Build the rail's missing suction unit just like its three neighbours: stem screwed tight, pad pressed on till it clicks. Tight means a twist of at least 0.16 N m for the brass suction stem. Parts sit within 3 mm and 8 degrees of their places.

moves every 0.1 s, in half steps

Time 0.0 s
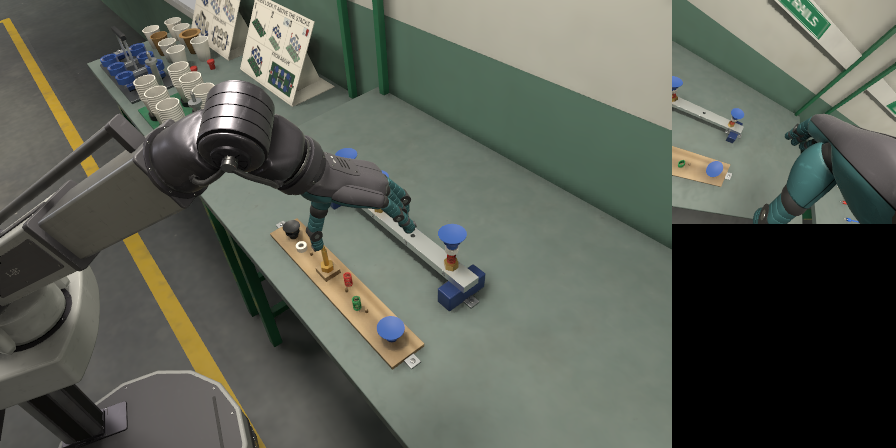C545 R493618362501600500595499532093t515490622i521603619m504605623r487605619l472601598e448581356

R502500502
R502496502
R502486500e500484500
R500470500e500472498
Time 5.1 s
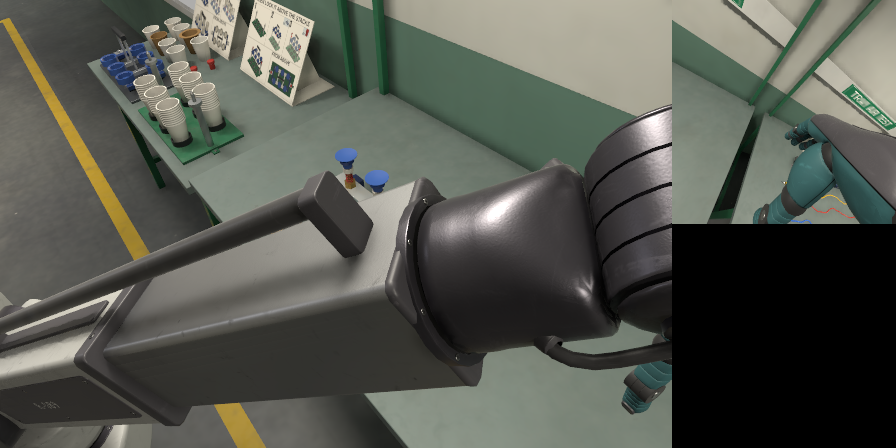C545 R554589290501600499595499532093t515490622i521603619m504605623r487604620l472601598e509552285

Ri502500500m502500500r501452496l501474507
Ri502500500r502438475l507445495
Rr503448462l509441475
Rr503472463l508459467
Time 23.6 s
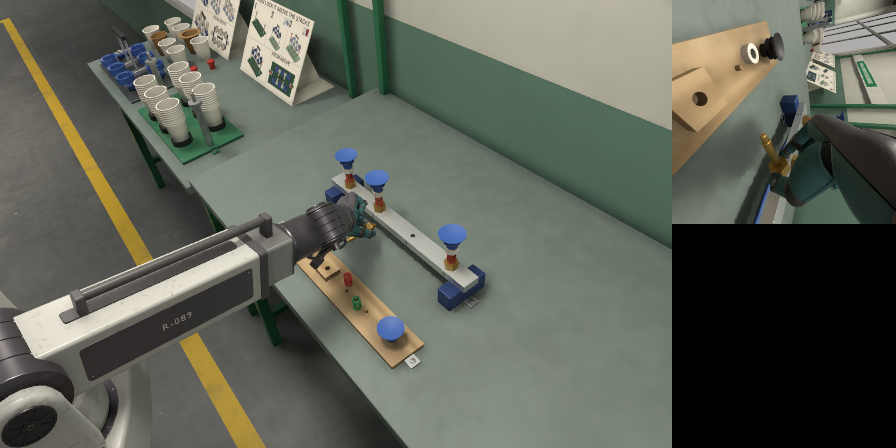C545 R493701446562574526461501592004t516530622i517565623m507532570r492529564l483531556e458656393

R515482490520524521500t502522491i502479494
R512484488520524521500t502519493i502484496
R512486488518522521500t501516495i501487497
R516486487518524521500t501514495i501489497
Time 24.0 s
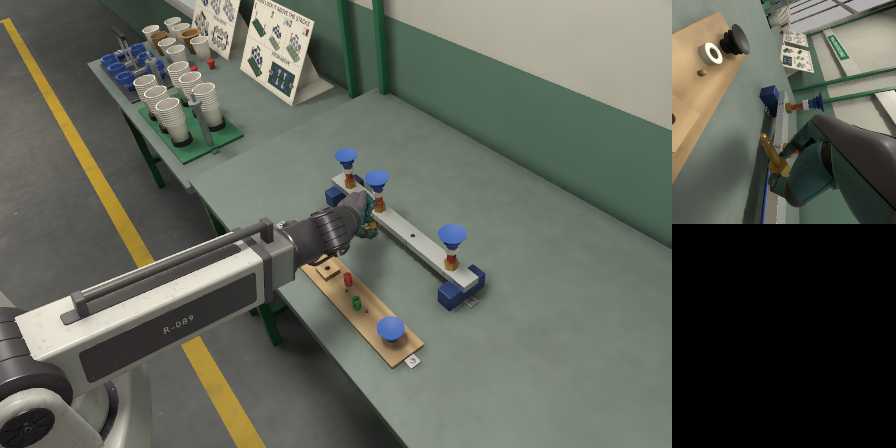C545 R495698444554580526479482596005t516529622i516564623m507533570r492529564l483531556e459655389

R516488487518524521500t501513496i501489498
R514490488520524521500
R514490488520524521500t502519493i503482496m500500501
R514490488518524521500t502522492i503481495
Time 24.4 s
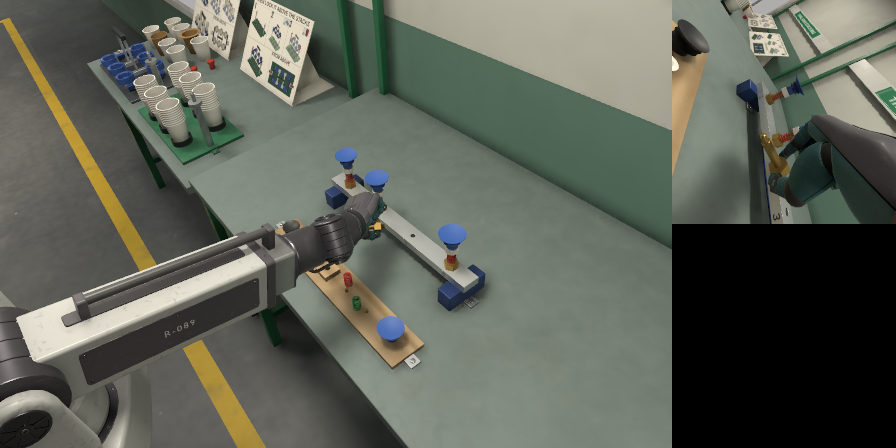C545 R498696442545584529501467594005t516529622i516564623m507533570r492529564l483531556e460655385

R516492487518524521500t502519493i502484496
R516494487518524523500t501517494i501486497
R516494487518524521500t501516495i501487497m500500499
R514494488518524521500t501515495
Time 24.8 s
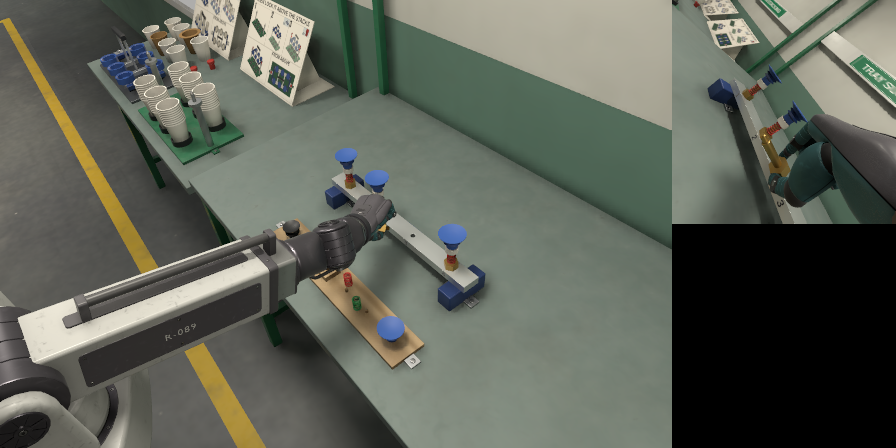C545 R501694439536587533524457587005t516529622i515564623m507533570r492529564l483531556e460656383

R514496488518524521500i502488497
R514496488518522521500t501514495
R516498487518524521500
R516498487518524521500t502520493i503482496
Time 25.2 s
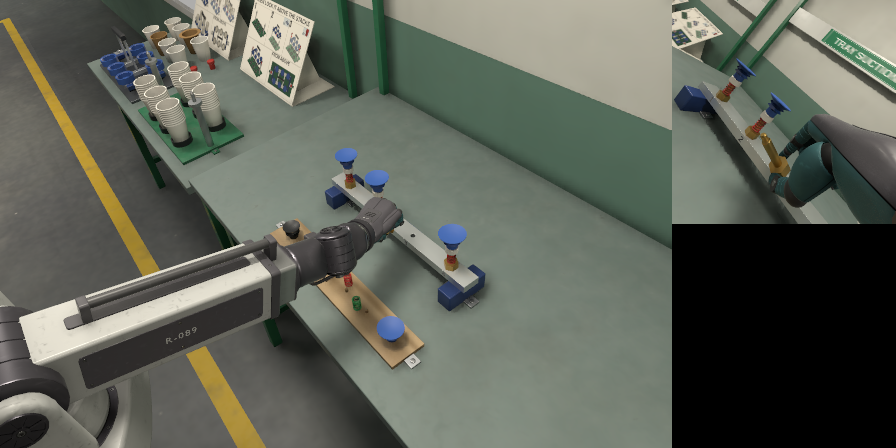C545 R503694437528587540547452574005t515529622i516565622m507533570r492529564l483531556e461657381

R514498488518524521500t502522492i503480495
R514500488518524521500t503523491i503479494
R514502488518524521500t502521492i502481495
R514502486518524521500t502519493i502484496
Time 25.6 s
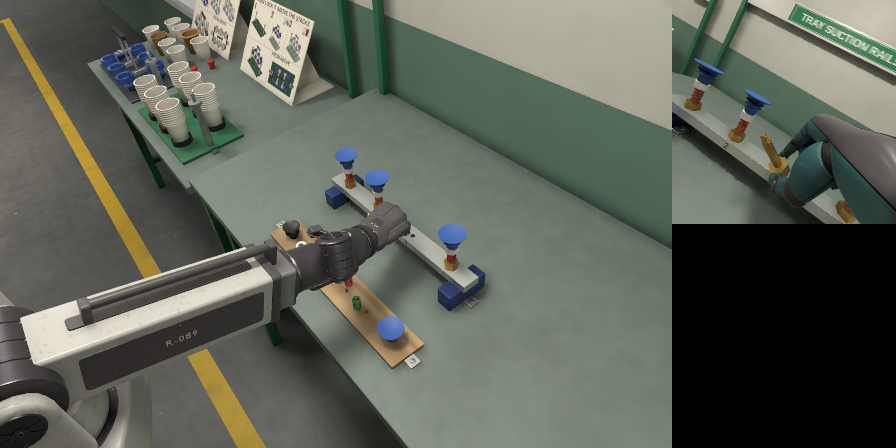C545 R506693435521585548567452557004t515529622i516564623m507533570r492529564l483531556e460658379

R514500486518524521500t502518494i502485496
R514500488518524521500t502517494
R514502488518524521500
R512504488518524521500t502522492i503481495
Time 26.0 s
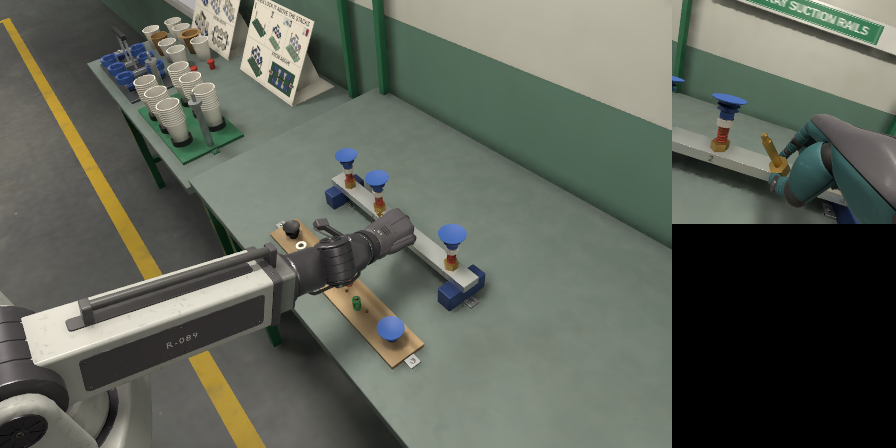C545 R508694433516581556583458537005t515529622i515565622m507533570r492529564l483531556e460659378

R512504488518524521500t502523491i503480494
R512504488518524521500
R512504488518524521500i504479494
R510504488518524521500
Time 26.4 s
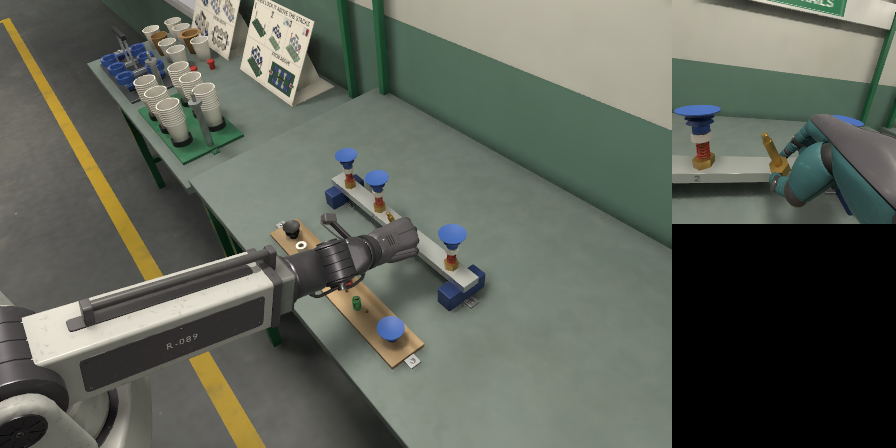C545 R510694431514575564594469516004t515530622i516565623m507533570r492529564l483531556e459660378

R512504486518526521500
R512504486518526523500
R510504488518524523500
R510504488518524521500t504521492i501478494
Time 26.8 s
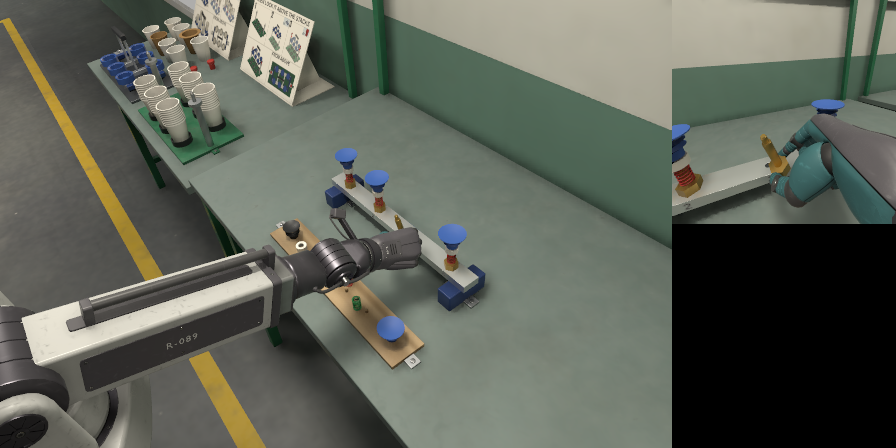C545 R512695429514569571599484495004t514530622i518565623m507533570r492529564l483531556e459660378

R510504488518524521500
R508504489518524523500
R508502489516524522500
R507500493510516513500t503519493i503482496
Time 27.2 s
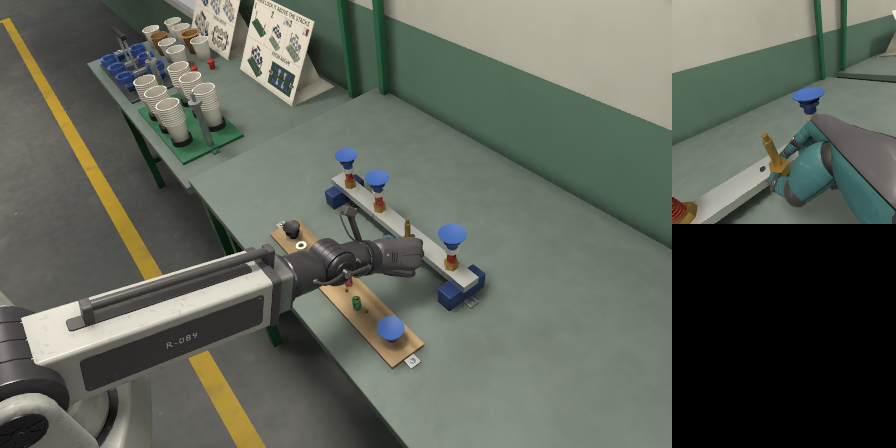C545 R514695427517561577597503476004t516530622i515565623m507533570r492529564l483531556e459660379

R504500497t502517494i502484496
Rt502516495i502486497
Rt502515495i502488497
Rt501513496i501491498
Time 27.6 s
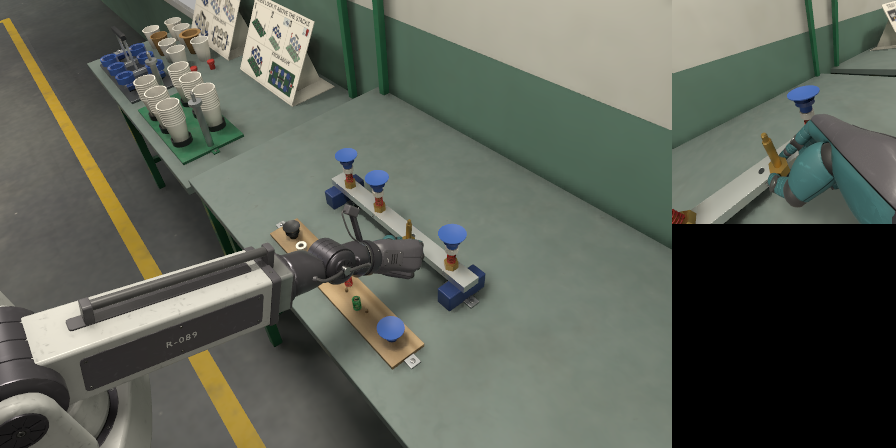C545 R514695427518560578596505474005t516529622i515564622m507533570r492529564l483531556e459660379

R503500508i501492498
R507500517t501512496
R510500523500500498500
R510500527t501513496i501490498
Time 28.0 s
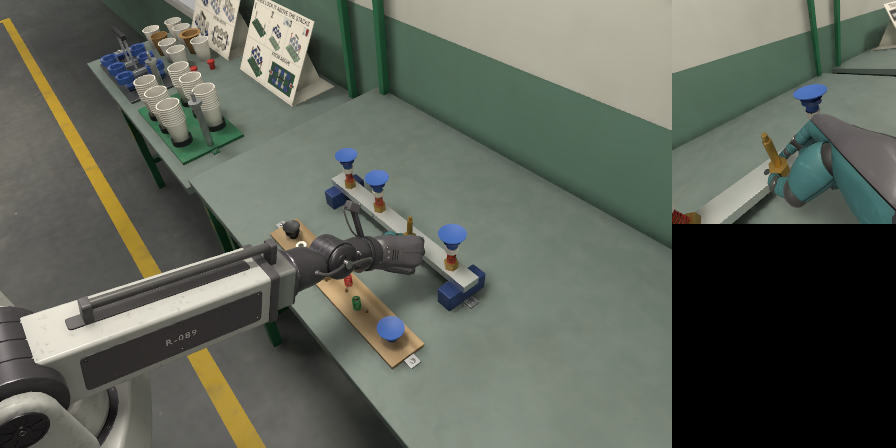C545 R515696430518560578596504474005t516528622i515565623m507533570r492529564l483531556e460660382

R510502527500500498500t501516495i501489498
R508502525t502518494i502487497
R505502517502500498500i502486497
R506502509
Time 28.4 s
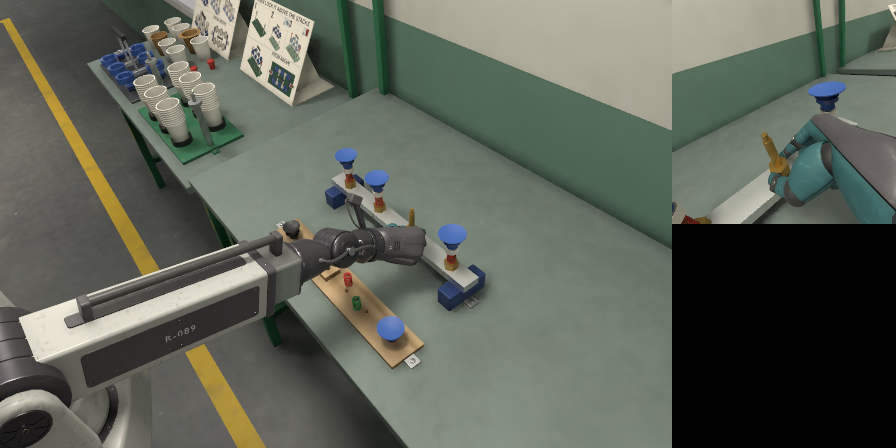C545 R516696436519560578597503474005t516529622i515565623m507533570r492529564l483531556e461661387

R505502503500500498500t501518493i502484496
Rt501517494
R502500500i502485497
Rt502520493i503482496
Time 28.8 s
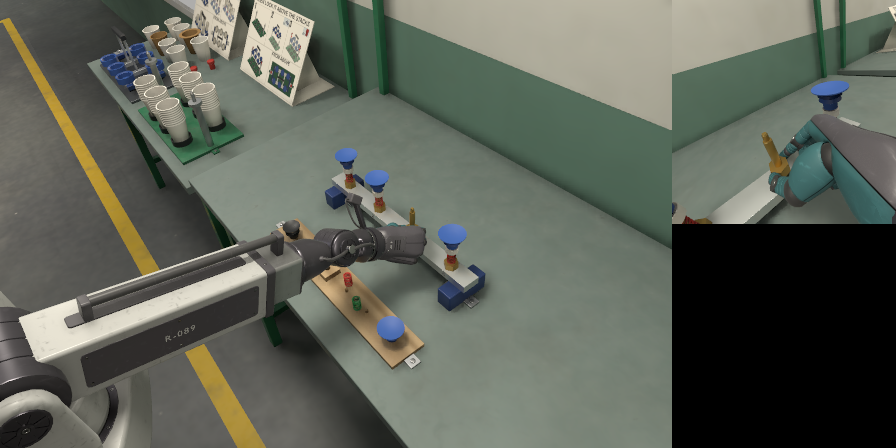C545 R517696436520560578597502474004t516530622i515565623m507533570r492529564l483531556e461662388

Rt502522491i503479494
Rt502520492i503481495
Rt502517494i503485497
Rt502518493i503483496
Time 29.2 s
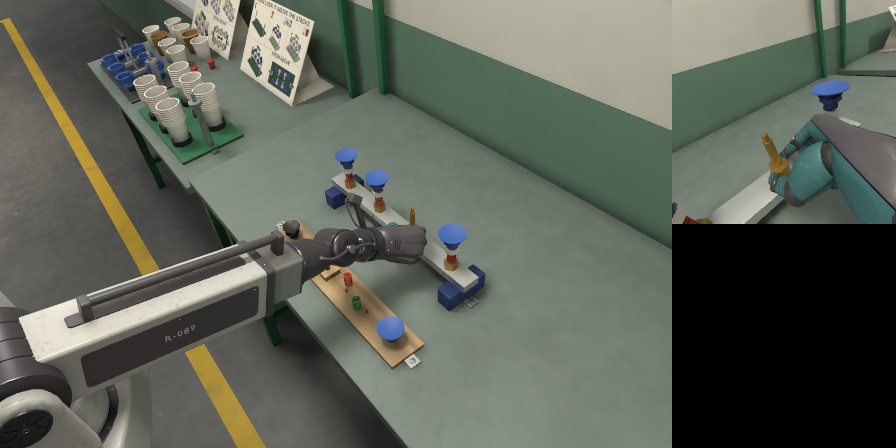C545 R517696436520560578597502474004t516530622i516565623m507533570r492529564l483531556e461662388

R504502499t502520492i503481495
R504504499t502519493i502483496
R504504499t502518494i502484496
R504504499t502517494
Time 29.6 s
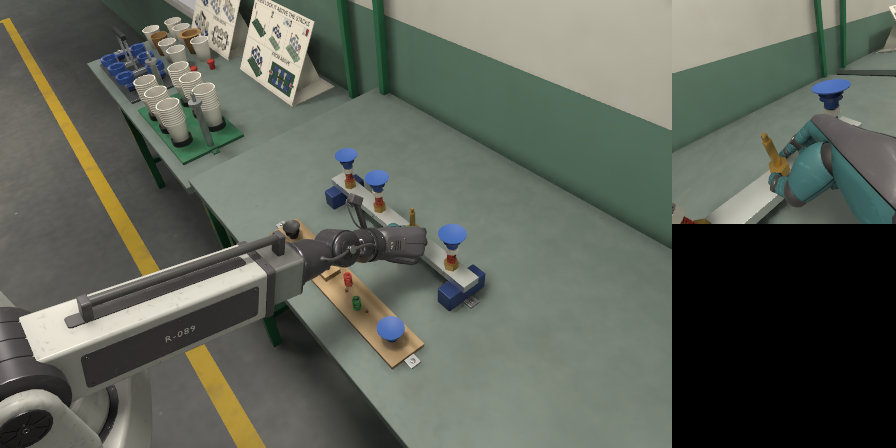C545 R517697437520560578597502474004t516529622i516565623m507533570r492529564l483531556e462663388

R504504499i501485496
R504504499t502519493i502483496
R502504498t502522491i502481495
R502504498t502523491i503480495
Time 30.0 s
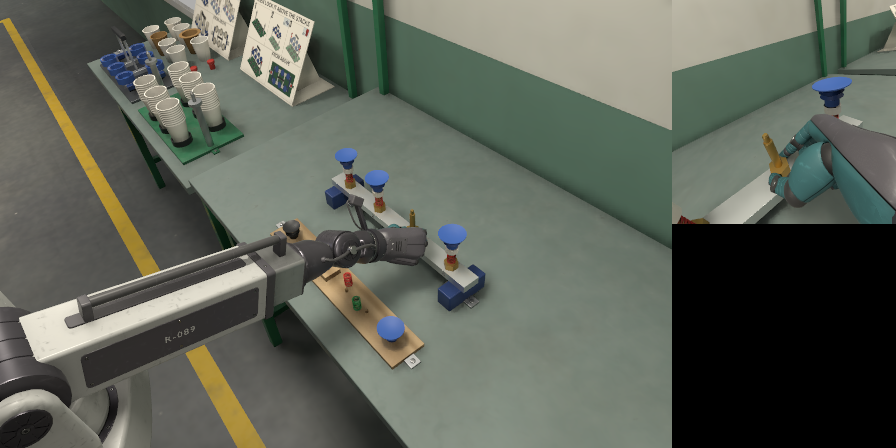C545 R517698437520560578597502474004t515529622i516565623m507533570r492529564l483531556e462663388

R502504498t503521492
R502504498t502520493i502483496
Rt501518494i502485497
Rt501516494i502487497
Rt501515495i502489498
Rt501514496i501490498
R500504498500508502500
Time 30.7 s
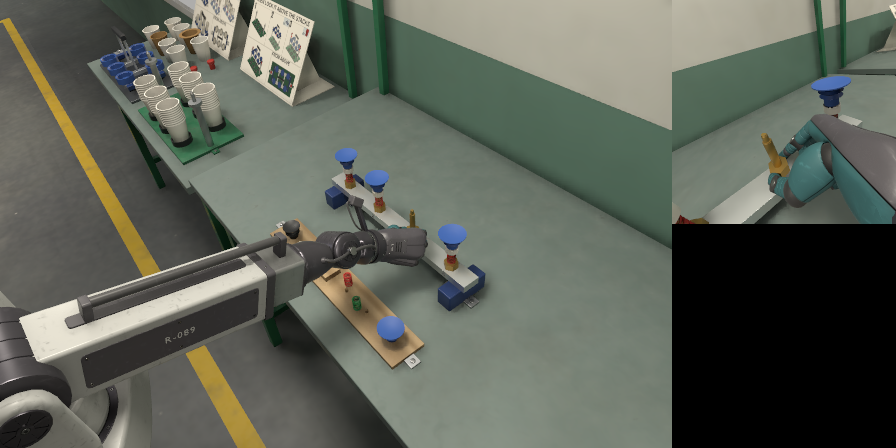C545 R517698437520560578597502474005t516529622i516564623m507533570r492529564l483531556e462664388

R500504498500520502500t501515495i501489497
R498502500498530500500t500515495i501489498
R498502500498536500500t500516494
R498502500500538500500t501522492i503482496m500500501
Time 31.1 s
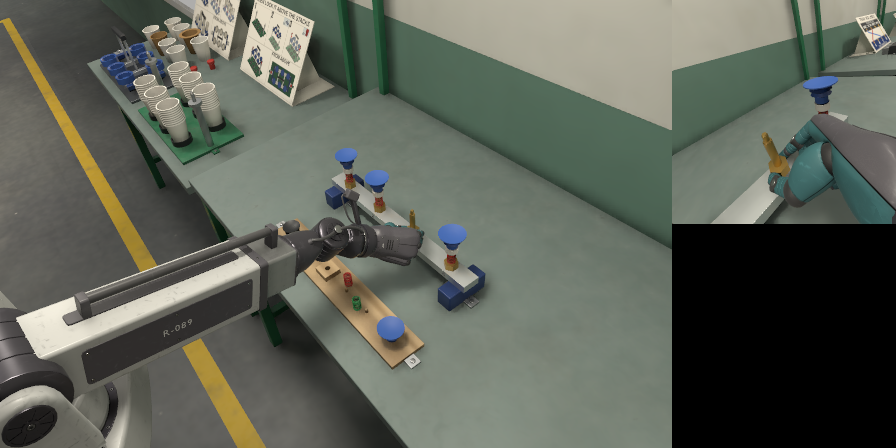C545 R517698437534560572590502456005t516529622i516565623m507533570r492529564l483531556e457663395

R498500500500540500500t501522491i503481495
R496500501500540500500t501521492i502483495
R496500503500540500500t501519493i501485496
R498500502500538500500t501518494m500500499
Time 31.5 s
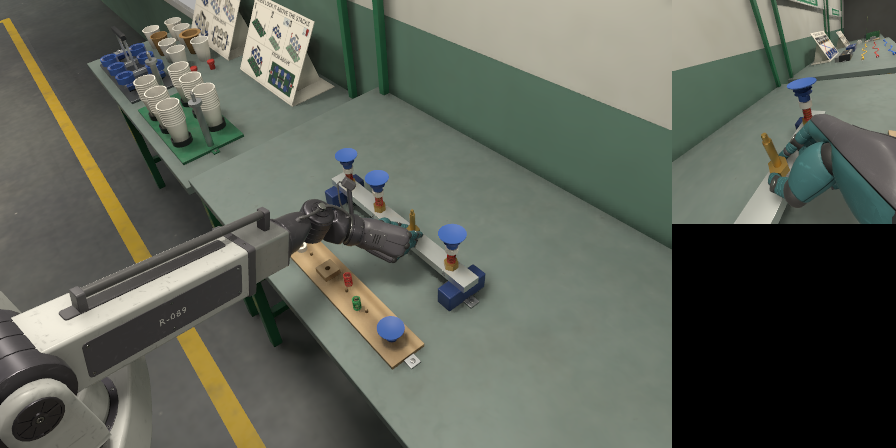C545 R517698437554560559573502431005t516529622i516564623m507533571r492529564l483531556e453664407

R498500500500538500500t502522491i503481495
R498498502500538500500t502523491
R498498502500538500500i503481495
R498496502500538500500
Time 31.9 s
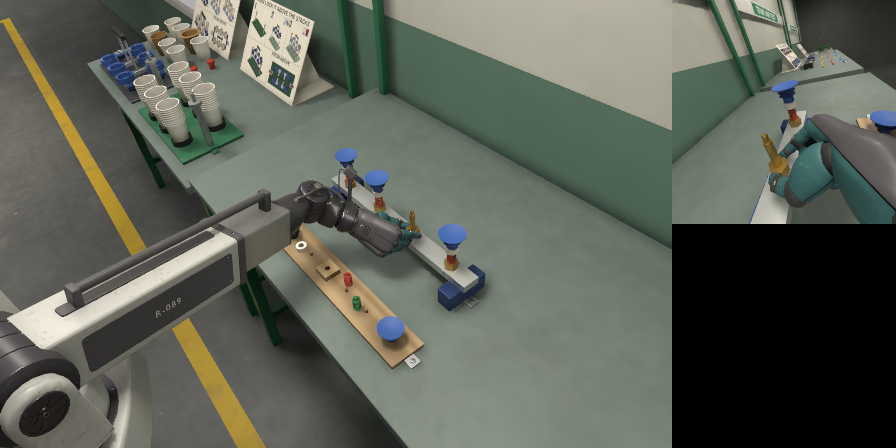C545 R516698437569559542550502414004t516529622i517564623m507533570r492529564l483531556e452664420

R498496502500538500500
R500494502498534500500t503522492
R500494500498526500500t502520493i501483496
R500494498500516500500t503519493i501485496
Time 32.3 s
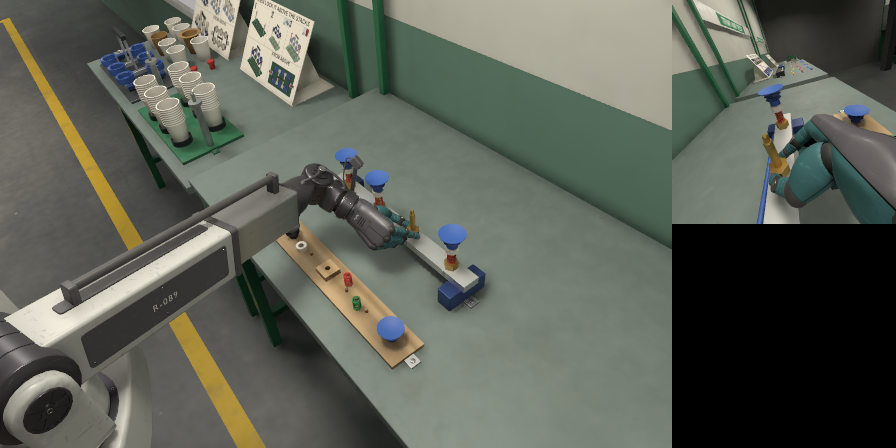C545 R516698437577560523528502404005t515529622i516564623m507533570r492529564l483531556e455664432

Rt503517494i501487497
R500496498t503515495i501490498
Rt503514496i501492499
Rt502510497i500495499
R502498498t500503499i500498500r500500499l500500501
Rt500499500i500499500r500500499l501500500
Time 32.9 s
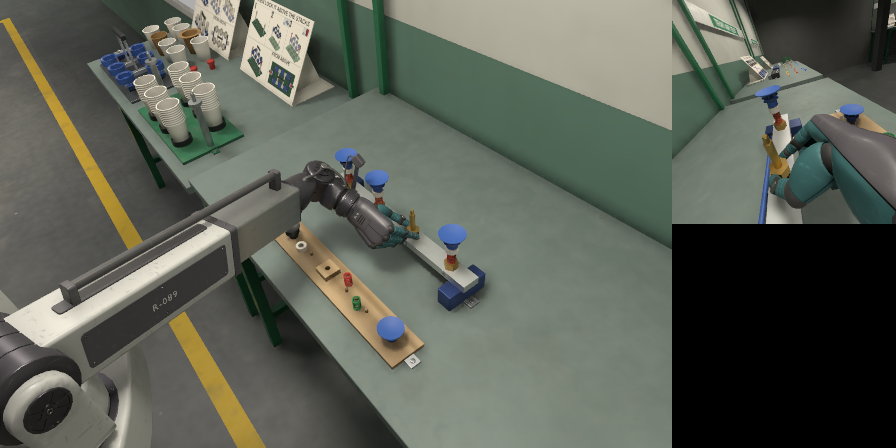C545 R516698437577560521525502403007t514527622i515565623m507533570r492529564l483531556e455664433

R500500498i500501500r499500500l501500500
Rr499500500l501500500
Rt501500500i500501500r499500500l500500501
Rt500498499i499503500r501500500
Rt500494499i499508500m500500504r500500503l500499504
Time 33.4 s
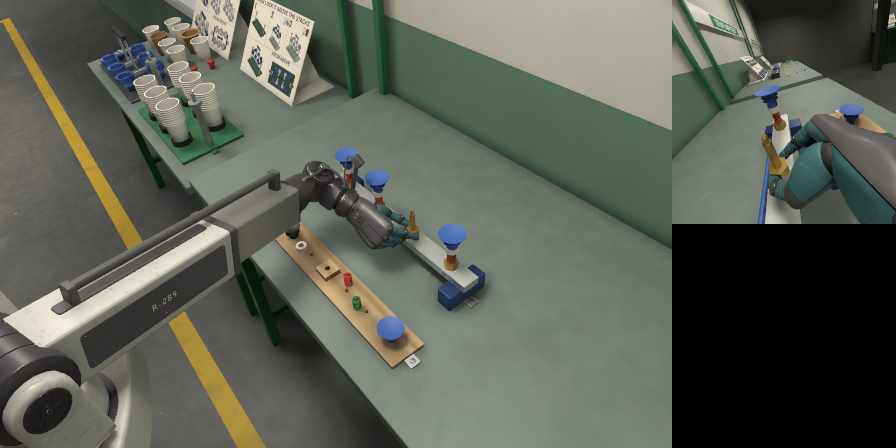C545 R516698437577560521525502403009t515525622i515566623m507533570r492529565l483531556e455665433

Rt500492499i499510500m500501507r500501506l500500509
Rt500495500i500508500m499502512l500500506
R502498498498498502500m499502507l500501504
R499488496494494513500m500502506r499501503l500502507
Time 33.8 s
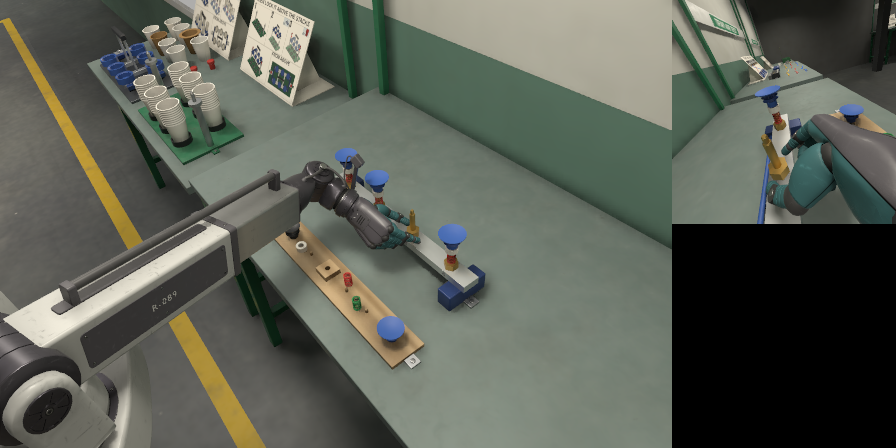C545 R516698437577560521526502403021t514519622i515576623m506534580r492530571l482530563e455664433

R497474494488490524500m500501503
R499466492485486531500t501500500m500501503r500501503
R501464494485486533500m500501503r500501503
R503464495485486533500m500501503l500501502
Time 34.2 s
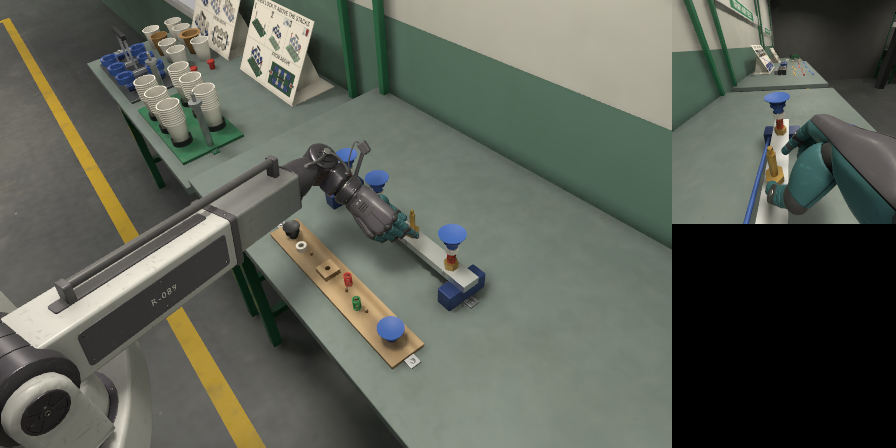C545 R515692436560577520534498406022t515519622i515577623m507535583r492531576l482532569e458652431

R508464497485486531500m500501503r500500502l500501502
R510466500485486531500
R510466500485486531500
R512468500485486531500
